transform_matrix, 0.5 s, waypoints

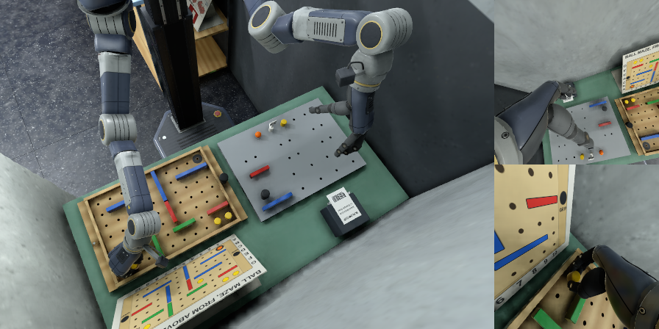R 629 -484 50, 1 0 -100, 24 -97 0, 16, tips 16 30 125, 24 60 125, 7 61 125, -10 43 56, -22 42 51. L 647 97 465, -30 -29 -91, -93 -13 34, 96, tips 15 12 123, 21 -106 124, 4 -106 125, -13 -107 122, -28 -104 102. Base. Camera 808 -269 1035, -29 26 -92, 50 86 8
right matrix: 0.971 0.237 0.014 0.629 0.237 -0.971 0.002 -0.484 0.014 0.001 -1.000 0.050; gripper: 0.016; thumb: 0.016 0.030 0.125; index: 0.024 0.060 0.125; middle: 0.007 0.061 0.125; ring: -0.010 0.043 0.056; little: -0.022 0.042 0.051
left matrix: 0.216 -0.931 -0.296 0.647 -0.948 -0.126 -0.293 0.097 0.236 0.344 -0.909 0.465; gripper: 0.096; thumb: 0.015 0.012 0.123; index: 0.021 -0.106 0.124; middle: 0.004 -0.106 0.125; ring: -0.013 -0.107 0.122; little: -0.028 -0.104 0.102
base: 0.000 0.000 0.000

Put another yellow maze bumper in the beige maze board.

right matrix: 0.972 0.236 0.009 0.628 0.236 -0.972 0.006 -0.484 0.010 -0.003 -1.000 0.043; gripper: 0.000; thumb: 0.016 0.044 0.121; index: 0.023 0.054 0.124; middle: 0.007 0.056 0.123; ring: -0.011 0.043 0.056; little: -0.021 0.042 0.051
left matrix: 0.216 -0.930 -0.297 0.648 -0.948 -0.127 -0.293 0.096 0.235 0.345 -0.909 0.464
